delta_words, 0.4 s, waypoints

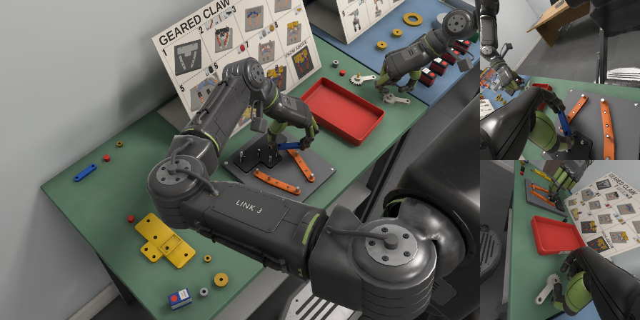R 389 887 823, -3 100 -1, -99 -3 -12, 12, tips 18 28 106, 17 66 108, 6 43 74, -10 40 66, -21 39 60. L 117 843 630, 1 100 -4, -100 1 -9, 50, tips 15 -9 124, 24 -71 126, 6 -76 126, -10 -42 56, -22 -42 51. Base. Camera 915, 0 82 57, 100 0 0

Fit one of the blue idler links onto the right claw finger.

R right 0 open 1t500500500i500500500m500500501r500500500l500500500 L left 1 down 1 near 4 tipaway 7 ccw 1 tipleft 2 close 15t501490500i499504499m500506498r500501501l500500500 B500500500
